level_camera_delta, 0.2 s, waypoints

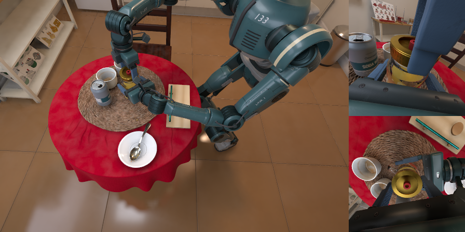R -151 553 543, 1 100 0, 64 0 -77, 73. L -162 623 553, -62 27 74, 77 1 64, 84. Base. Camera 706, 5 85 53, 100 -5 0

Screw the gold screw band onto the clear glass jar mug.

R500502500500501500490 L500500500499499499481 B500500500
